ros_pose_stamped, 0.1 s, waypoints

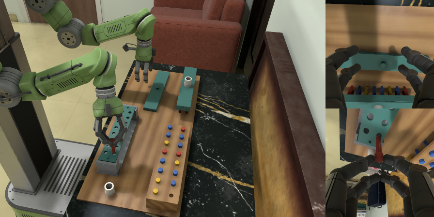R 423 -215 872, 18 -39 -90, 91 41 0, 11, tips 18 -14 146, 18 13 146, -18 7 143, -18 -7 144. L 426 223 823, 0 0 -100, 0 100 0, 71, tips 18 43 146, 18 -43 146, -18 -43 146, -18 43 146. Base. Camera 668 -792 1597, -11 72 -69, 98 18 4
right_pose: {position: {x: 0.4226, y: -0.2150, z: 0.8719}, orientation: {x: 0.532, y: 0.818, z: -0.118, w: 0.185}}
right_gripper: {position: 0.0110}
right_thumb: {thumb_x: 0.0184, thumb_y: -0.0143, thumb_z: 0.1459}
right_index: {index_x: 0.0184, index_y: 0.0127, index_z: 0.1465}
right_middle: {middle_x: -0.0184, middle_y: 0.0071, middle_z: 0.1434}
right_ring: {ring_x: -0.0184, ring_y: -0.0068, ring_z: 0.1436}
left_pose: {position: {x: 0.4264, y: 0.2231, z: 0.8231}, orientation: {x: 0.000, y: -1.000, z: -0.001, w: 0.001}}
left_gripper: {position: 0.0706}
left_thumb: {thumb_x: 0.0184, thumb_y: 0.0435, thumb_z: 0.1462}
left_index: {index_x: 0.0184, index_y: -0.0431, index_z: 0.1464}
left_middle: {middle_x: -0.0184, middle_y: -0.0434, middle_z: 0.1464}
left_ring: {ring_x: -0.0184, ring_y: 0.0432, ring_z: 0.1463}
base: {forward: 0.0000, left: 0.0000, turn_left: 0.000}

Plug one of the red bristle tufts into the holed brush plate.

right_pose: {position: {x: 0.4234, y: -0.2149, z: 0.8419}, orientation: {x: 0.532, y: 0.818, z: -0.118, w: 0.185}}
right_gripper: {position: 0.0000}
right_thumb: {thumb_x: 0.0184, thumb_y: -0.0083, thumb_z: 0.1440}
right_index: {index_x: 0.0184, index_y: 0.0032, index_z: 0.1430}
right_middle: {middle_x: -0.0184, middle_y: 0.0060, middle_z: 0.1427}
right_ring: {ring_x: -0.0184, ring_y: -0.0059, ring_z: 0.1426}
left_pose: {position: {x: 0.4263, y: 0.2230, z: 0.8229}, orientation: {x: 0.000, y: -1.000, z: -0.001, w: 0.001}}
left_gripper: {position: 0.0719}
left_thumb: {thumb_x: 0.0184, thumb_y: 0.0443, thumb_z: 0.1462}
left_index: {index_x: 0.0184, index_y: -0.0434, index_z: 0.1464}
left_middle: {middle_x: -0.0184, middle_y: -0.0442, middle_z: 0.1464}
left_ring: {ring_x: -0.0184, ring_y: 0.0435, ring_z: 0.1463}
base: {forward: -0.0004, left: -0.0003, turn_left: 0.000}
